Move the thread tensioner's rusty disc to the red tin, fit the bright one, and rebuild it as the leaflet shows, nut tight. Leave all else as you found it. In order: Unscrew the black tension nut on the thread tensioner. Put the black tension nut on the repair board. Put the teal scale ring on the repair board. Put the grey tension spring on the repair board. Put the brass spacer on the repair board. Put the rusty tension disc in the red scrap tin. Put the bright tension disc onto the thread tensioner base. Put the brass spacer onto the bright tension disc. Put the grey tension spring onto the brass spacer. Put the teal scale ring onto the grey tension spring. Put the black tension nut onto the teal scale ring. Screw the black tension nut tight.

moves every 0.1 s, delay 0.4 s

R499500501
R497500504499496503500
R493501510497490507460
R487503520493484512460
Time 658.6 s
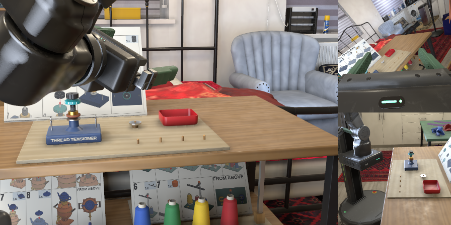C514 R489518408545507589579542456110e424430377

R481505529490478516460
R476506537487475518460
R473507542484475517464
R471507545482477514500
R471507545480479512500
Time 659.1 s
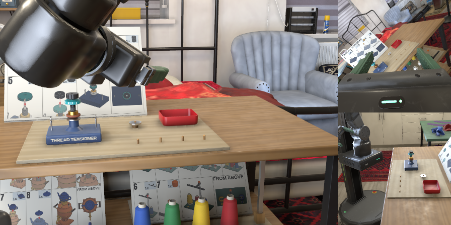C514 R485519414527519595580551467091e423429380

R472508543479480509500
R473508542479481507500
R474509542479483504500
R475509541479484501500
R476510541479484498500
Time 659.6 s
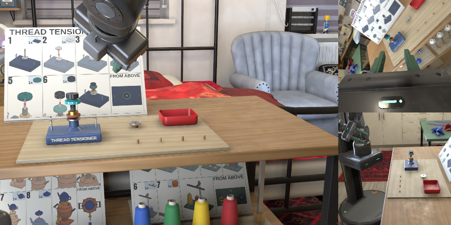C514 R471523437476550583573565482044e418428392

R476510541480485495500
R477510541481487492500
R479511541483488490500
R480511542485488488500
R481512542487489486500
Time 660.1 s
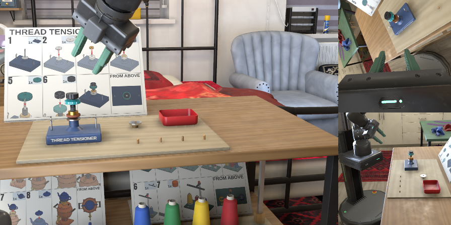C514 R458529461453576545577560480044e416428403

R481512542490489484500
R482512541493489483500
R486512536496490482500
R490512529499491482500
R494513520501492485500
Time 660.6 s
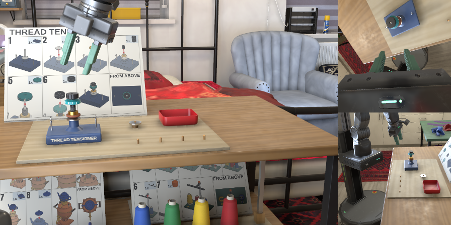C514 R447535484466594509592535484044e414430418

R497514510501494489500
R499509503501497494500
R500503500501499498500
hold
hold
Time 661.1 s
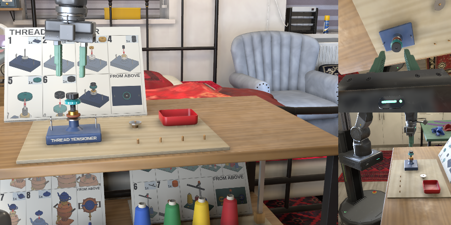C514 R441542501496600499600504500044e408434431

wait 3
R500499498
hold
hold
R500502498
R501512495
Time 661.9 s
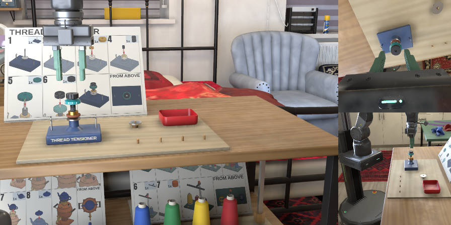C514 R441544501500600500600500502044e407434432

R502522493
R501522495
R500515498
R500508499
R500505499
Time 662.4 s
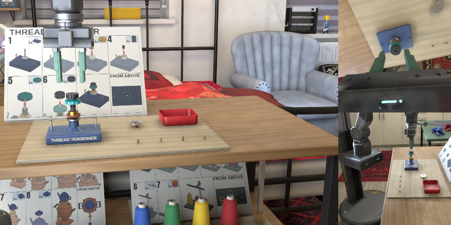C514 R441546500500600500600500502044e408434433

hold
hold
R499499499500500500460
R499499499500500500460
R500499499500500500460
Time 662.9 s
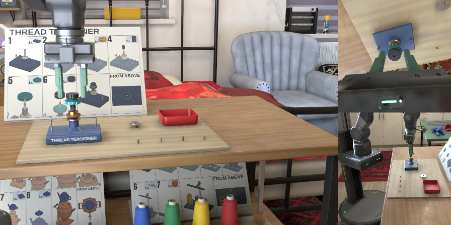C514 R442554499500600500600500502044e409436437

hold
R500499499501500500469
hold
hold
hold
hold
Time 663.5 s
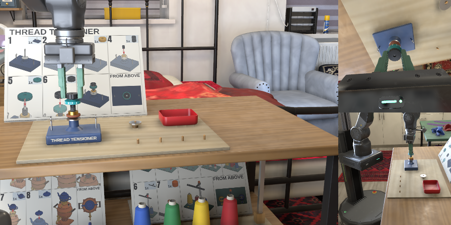C514 R442554499500600500600500502028e409436437

hold
R500499499500477500500
R500499499500454500500
R500499499500447500500
R500499499501446500500
R500499499501446500500
R499499499501446500500
